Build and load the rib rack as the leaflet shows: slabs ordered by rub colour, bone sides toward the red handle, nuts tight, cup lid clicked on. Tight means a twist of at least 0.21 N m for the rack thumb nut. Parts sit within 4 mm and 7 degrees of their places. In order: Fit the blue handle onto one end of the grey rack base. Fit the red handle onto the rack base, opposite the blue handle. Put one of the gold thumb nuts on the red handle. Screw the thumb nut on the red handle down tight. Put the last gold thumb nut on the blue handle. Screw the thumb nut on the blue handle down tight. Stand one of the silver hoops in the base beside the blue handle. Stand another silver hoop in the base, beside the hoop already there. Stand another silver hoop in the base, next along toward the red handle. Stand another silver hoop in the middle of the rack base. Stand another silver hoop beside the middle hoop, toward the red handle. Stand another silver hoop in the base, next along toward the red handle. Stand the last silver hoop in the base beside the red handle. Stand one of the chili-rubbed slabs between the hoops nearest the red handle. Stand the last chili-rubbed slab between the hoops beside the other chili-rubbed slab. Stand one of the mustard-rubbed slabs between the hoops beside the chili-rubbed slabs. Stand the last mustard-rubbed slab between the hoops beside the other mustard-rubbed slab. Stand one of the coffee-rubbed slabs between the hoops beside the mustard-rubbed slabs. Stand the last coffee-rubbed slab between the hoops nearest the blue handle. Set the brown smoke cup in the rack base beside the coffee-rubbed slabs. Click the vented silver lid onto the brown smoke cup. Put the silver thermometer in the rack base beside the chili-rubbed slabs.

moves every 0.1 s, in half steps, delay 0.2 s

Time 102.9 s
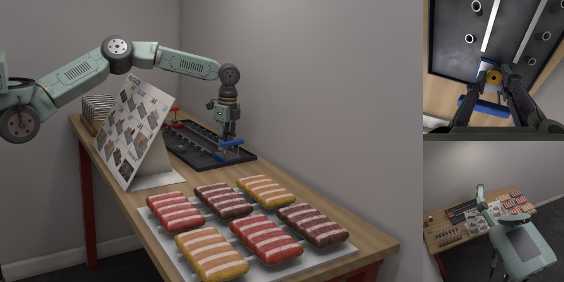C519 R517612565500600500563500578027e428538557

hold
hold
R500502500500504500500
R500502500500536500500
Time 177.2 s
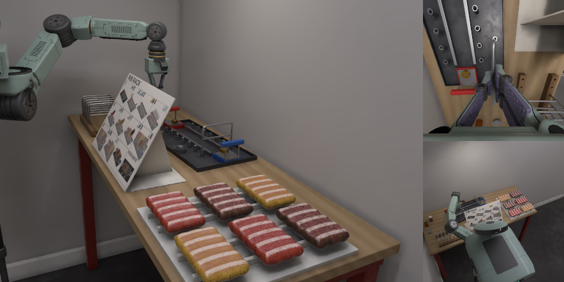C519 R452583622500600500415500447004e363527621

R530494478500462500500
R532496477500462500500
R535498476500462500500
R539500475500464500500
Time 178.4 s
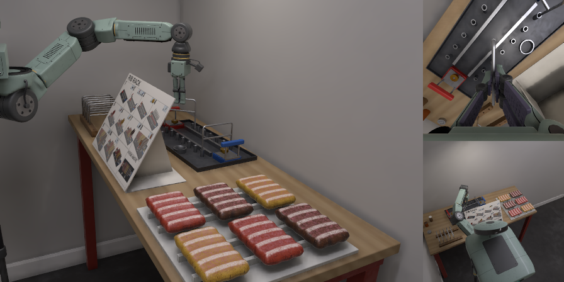C519 R477583605500600500482500402004e389529610

R547510466500462498500
R548510464500462498500
R550508465500462498500
R549510467500464500500
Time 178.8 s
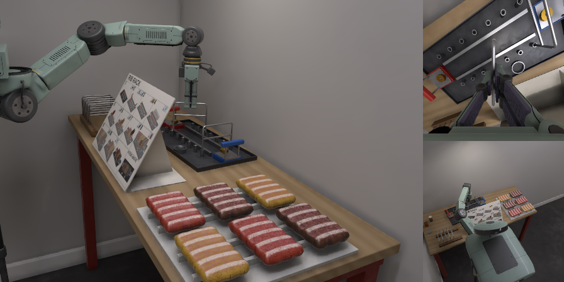C519 R488586598499600500510500400004e399531604

R549510467500464500500
R547510466500462498500
R547510466500462498500
R540508473500470498500
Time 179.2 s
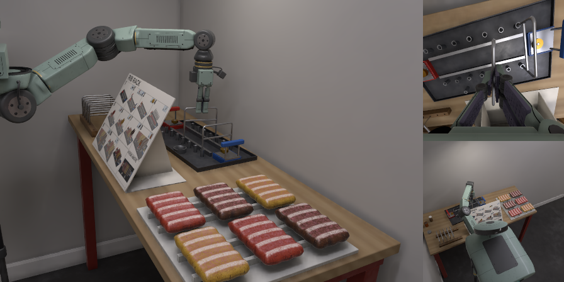C519 R499588590499600499540500408004e410535596

R522504485500484500500
hold
hold
hold
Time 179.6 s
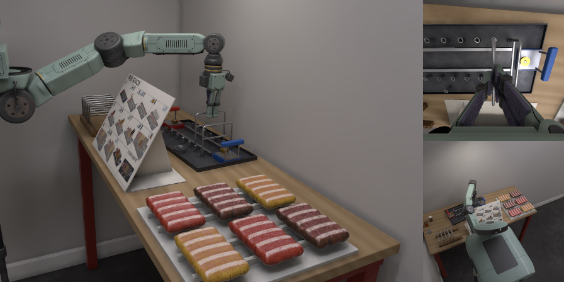C519 R505589586499600499552500415004e415538591

R500502500
R500506500
R500510500
R500510500
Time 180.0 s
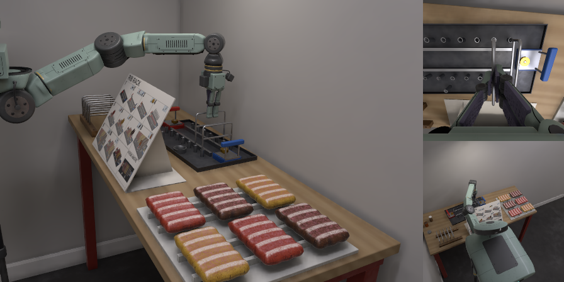C519 R505589586500600499552500415004e415538591

R500510500
R500510500
R500512500
R500512500
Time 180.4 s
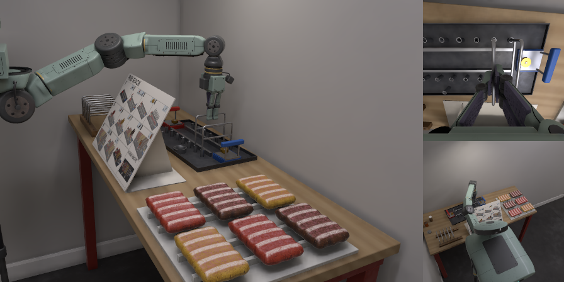C519 R505592586500600499552500415004e415539592

R500512500
R500510500
R500510500
R500512500
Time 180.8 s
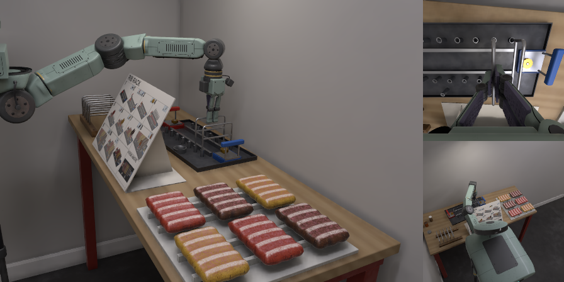C519 R505594586500600499552500415004e415540593

R500512500
R500512500
R500508500
hold
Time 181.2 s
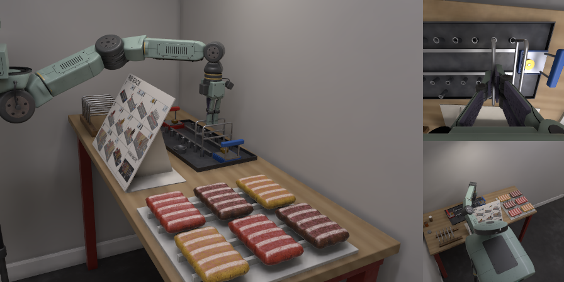C519 R505597586500600499552500415004e415541593

hold
R500500500
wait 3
R500500500500500500514
hold
hold
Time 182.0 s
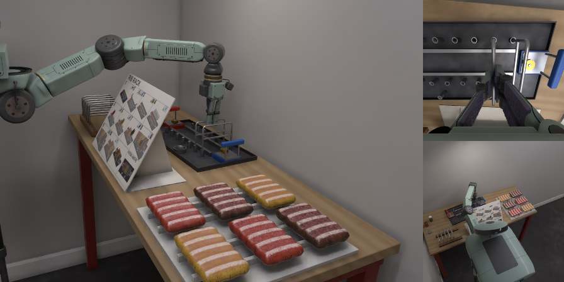C519 R505597586500600499552500415004e415541593

hold
hold
hold
hold
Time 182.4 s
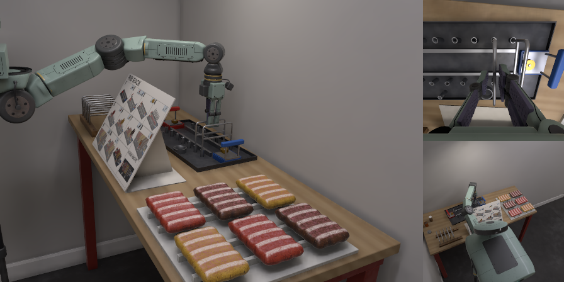C519 R505597586500600499552500415020e415541593

hold
R500474500e502502499
R498446500e501496494
R493422502
R484412506
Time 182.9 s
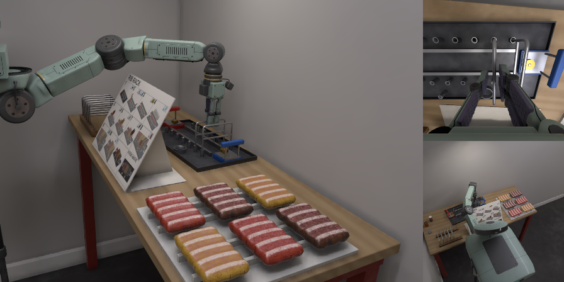C519 R505594586500600499552500415020e415540593

R461416515500502500500e472466512
R438430528e449474547
R418452540e432488576
R407474543500502502500e421500586
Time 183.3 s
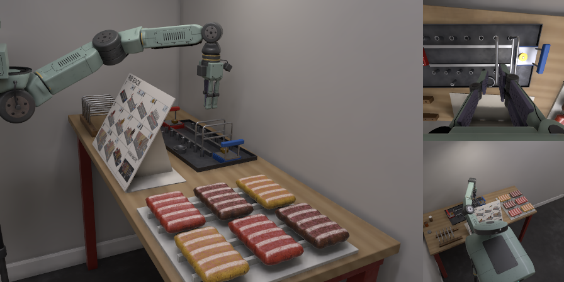C519 R499577588500600500552500414020e409534596

R403494544e417512587
R400506546500502502500e411512579
R400514548e403508569
R400518546500502502500
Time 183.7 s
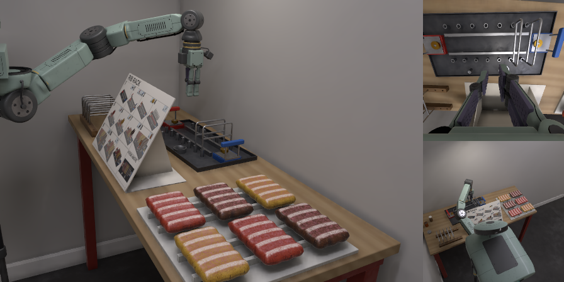C519 R480572597500600500551500414020e391535613

R403522542
R403524544
R403524544498502501500
R403524544
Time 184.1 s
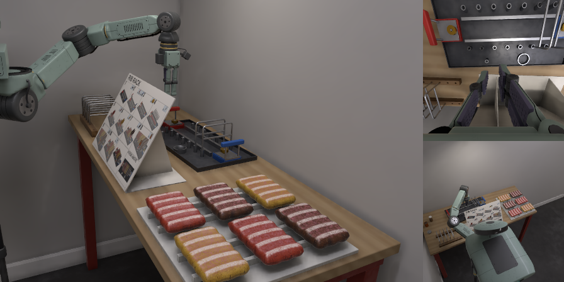C519 R459575607500600500550500413020e370536624

R403524542
R403524544500502502500
R403524544
R403524542
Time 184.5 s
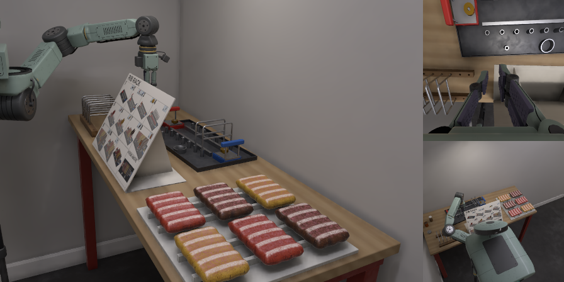C519 R438580616501600500549500413020e348539629

R403524544
R405522545
R403524544500502502500e403518485
R403524542e407514477
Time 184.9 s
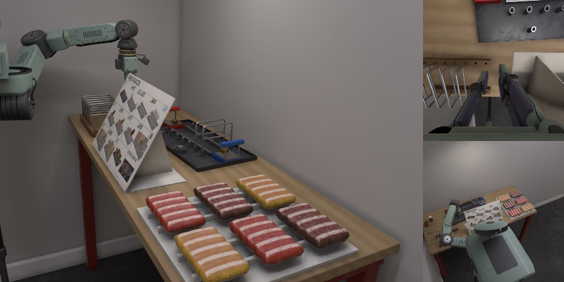C519 R418585625501600500548500412020e327544630

R410520540e417522478
R424518535
R456510520
R484504508
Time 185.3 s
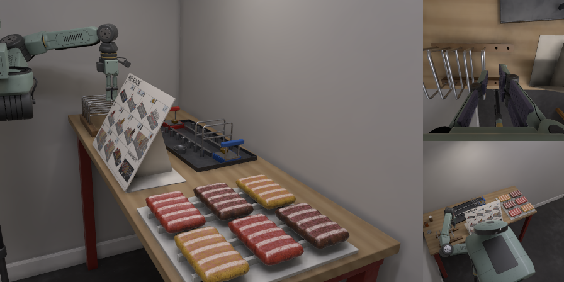C519 R398589634501600500547500412020e309549625

R498500500
hold
R500502500500502500500
R500516500
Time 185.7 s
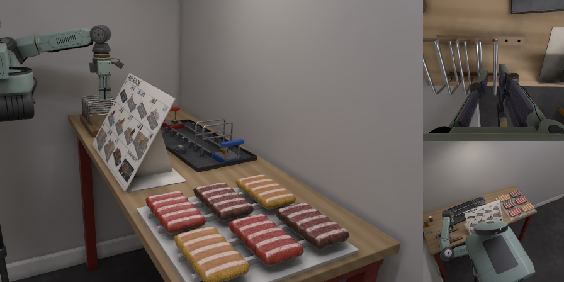C519 R395590636500600500547500412020e307550624

R500530500
R500536500
R500534500
R500522500
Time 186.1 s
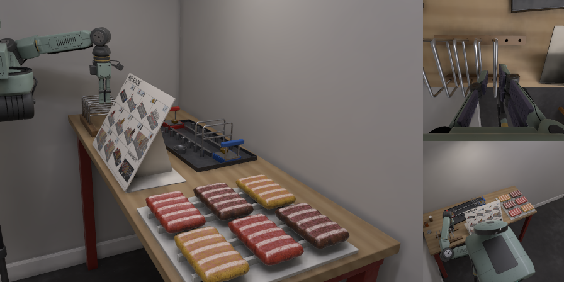C519 R394594636500600500547500412020e307552625

hold
hold
R500500500500500500480
hold
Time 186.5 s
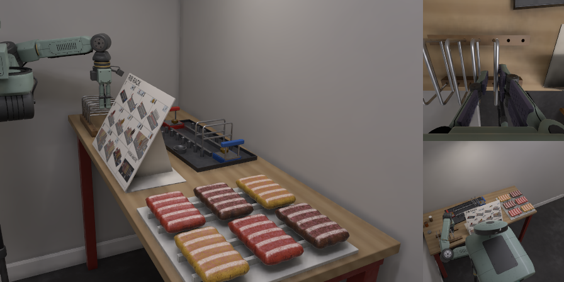C519 R394598636500600500547500412020e306553625

hold
hold
hold
hold
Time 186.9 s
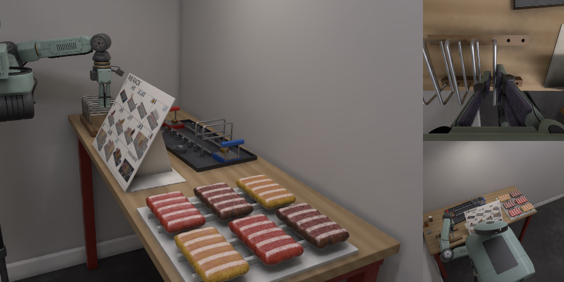C519 R394598636500600500547500412005e306553625

hold
hold
hold
hold
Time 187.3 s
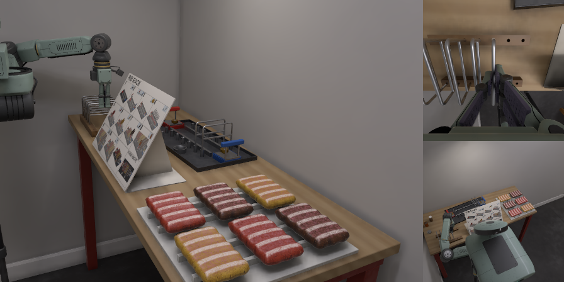C519 R394598636500600500547500412004e306553625

R500484500
R500456500
R505428497
R512408495
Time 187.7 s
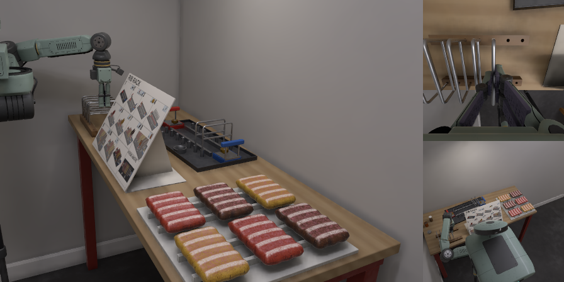C519 R394594636500600500547500412004e307552625

R530408489500498500500
R557416479
R582438469500498500500e585460515
R597464464e598476520
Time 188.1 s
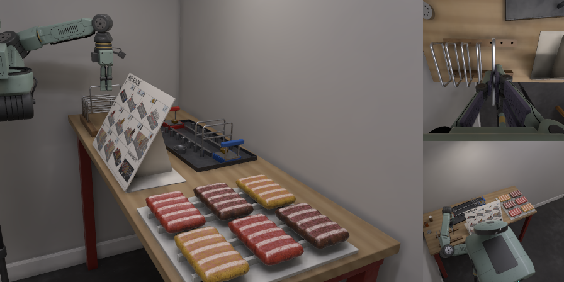C519 R401576633500600500547500412004e315541624

R604486462500498500500
R607500460
R607508458500498498500
R605516460
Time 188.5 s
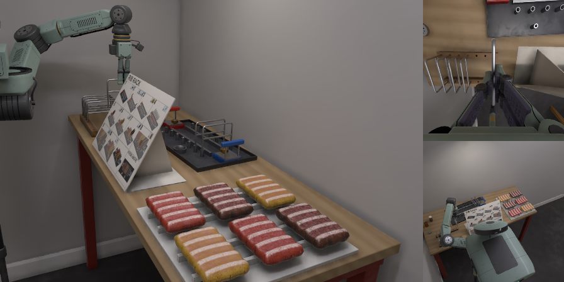C519 R422571625499600499548500413004e336536627

R605518460500498498500
R605520460
R605520460500498498500
R604520462
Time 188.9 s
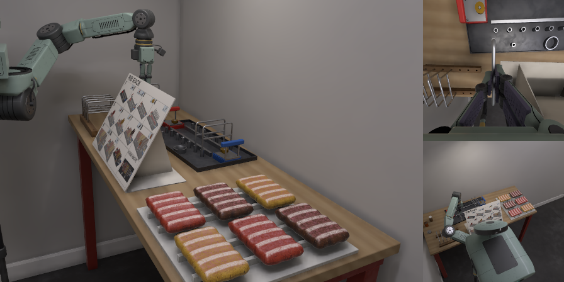C519 R444575617499600499550500413004e358535626

R606520462500498498500
R604520462
R605520460502498499500
R605522460
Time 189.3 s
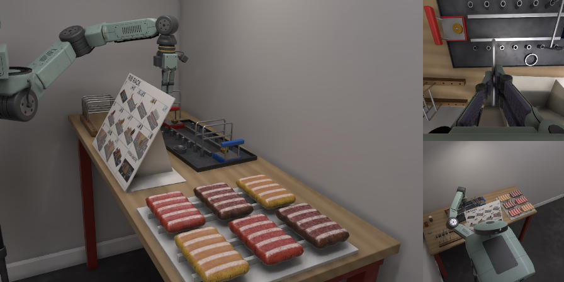C519 R469579607499600499551500414004e380537621

R607522460500498498500
R604522464
R591528467501498496500
R565540477
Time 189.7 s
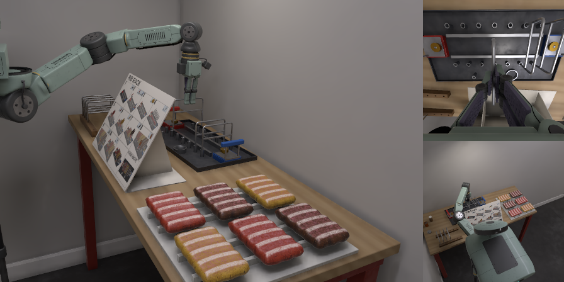C519 R489583600499600499552500415004e402541609

R538538489
R515522497
hold
R500498502500500500500
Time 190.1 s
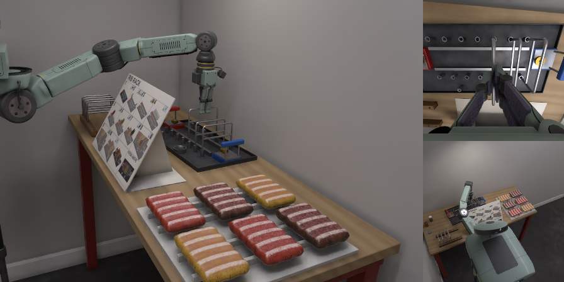C519 R498589596500600500552500415004e410545603

hold
hold
R500502500
Re496478491
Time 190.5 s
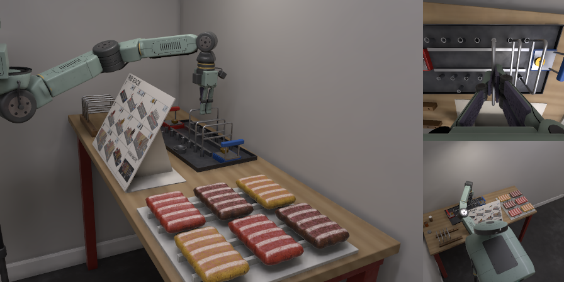C519 R498589596500600500552500415004e410545603

R500500500e494462484
Re493456480
Re495462480
Re496464476
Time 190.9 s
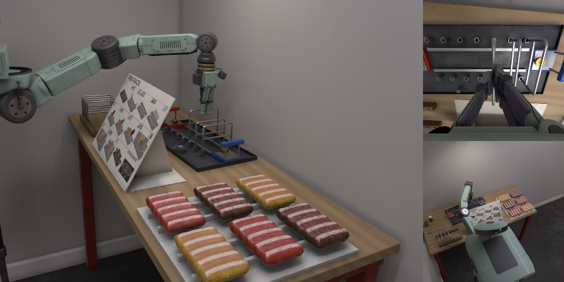C519 R498589596500600500552500415004e409539600

Re496464474
Re497470477
hold
hold
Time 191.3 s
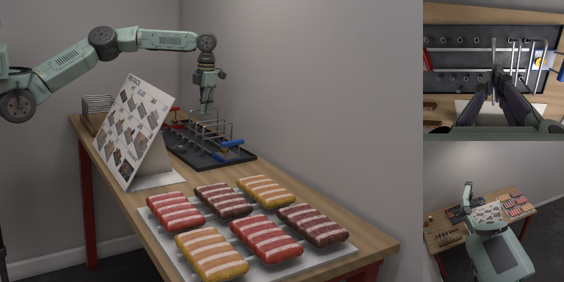C519 R498589596500600500552500415004e408532596

hold
R500500500
R500504500
R502510500
R500512500
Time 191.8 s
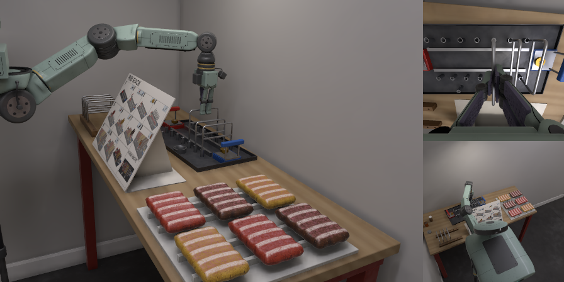C519 R498590596500600500552500415004e408532595

R500512500
R500510500
R500510500
R500512500
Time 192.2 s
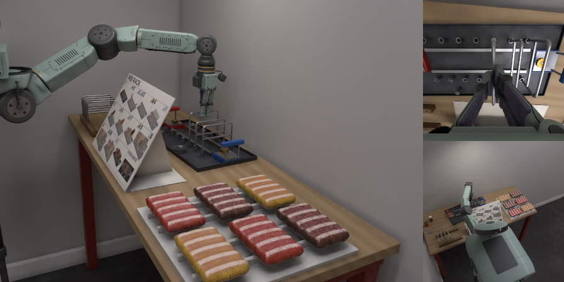C519 R498592596500600500552500415004e408533596

R500512500
R500510500
R500510498
R500512498
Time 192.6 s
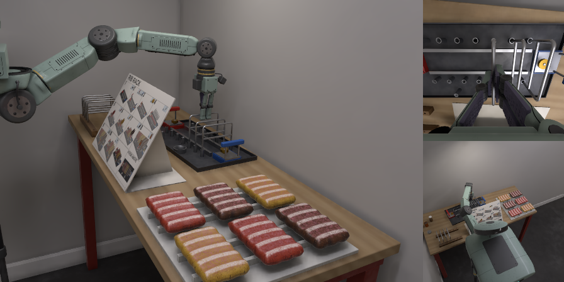C519 R498595596500600500553500415004e408533597

R500512500
R500512500
R500508500
hold
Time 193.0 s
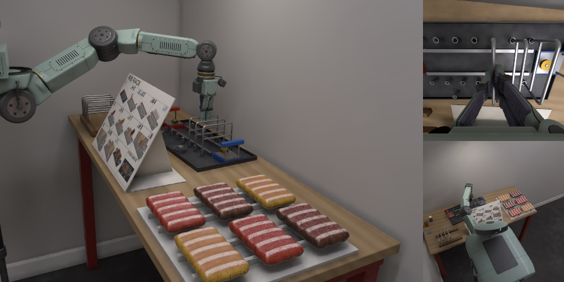C519 R498597596500600500553500415004e408534597

hold
R500504500500500500514
hold
hold
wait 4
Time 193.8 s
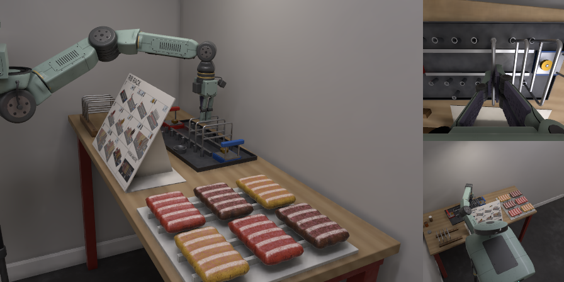C519 R498598596500600500553500415007e408534597

hold
hold
hold
R500472500e500502502
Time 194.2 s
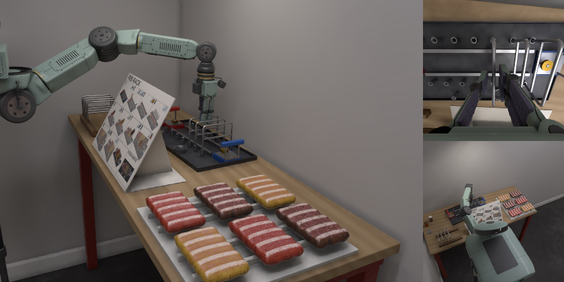C519 R498598596500600500553500415020e408534597

R500442500e501506504
R493416502e499504506
R482410508500502500500e493502511
R456416520e474496531
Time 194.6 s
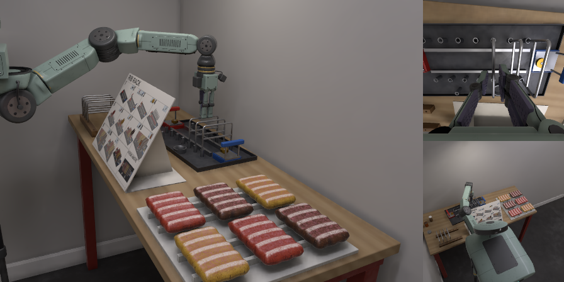C519 R498587596500600500552500415020e408535598

R433432531e450496552
R414452539500502502500e431498565
R405472543e421506571
R403492544500502502500e412506567
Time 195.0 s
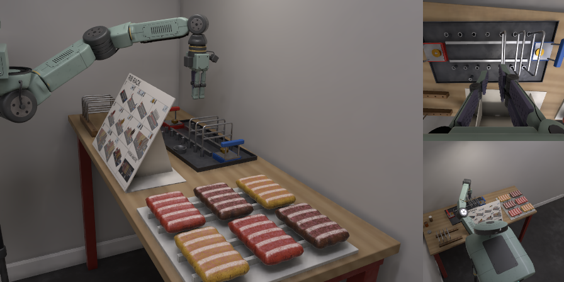C519 R485572602501600500551499414020e398534608

R400504546500502502500e403500559
R399510543e401498550
R399514541500502502500
R401520544
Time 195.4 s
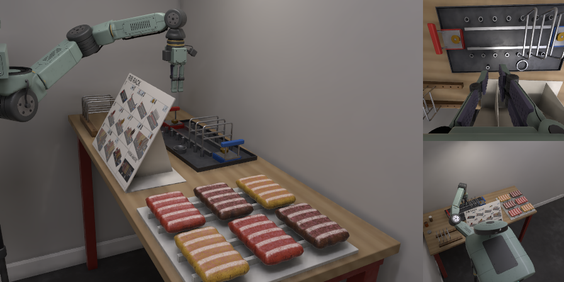C519 R462572612501600500550500413020e377534621

R400520546
R398520545
R399520543500502502500
R399522543
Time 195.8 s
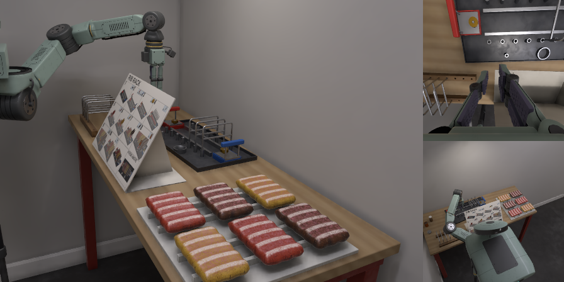C519 R441576621501600501549500413020e356536627

R401520544
R398520545499502504500
R401518542
R401520544500502502500
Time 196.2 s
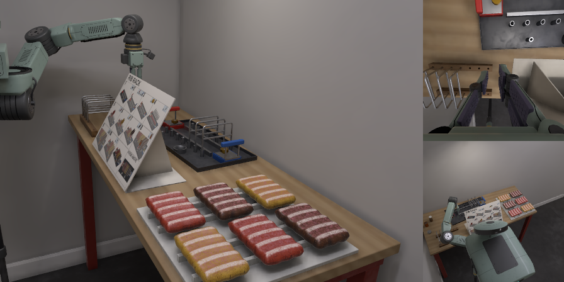C519 R420580631500600501548500412020e335540629

R401520544e405520483
R401520544e411516476
R406522541500502502500e416518473
R429532530e440526483
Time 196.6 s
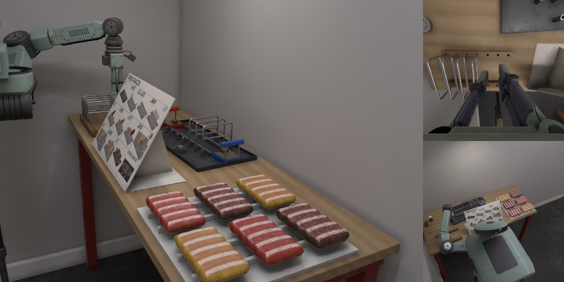C519 R402584639500600501548500412020e314544626

R454538522
R477528511
hold
hold
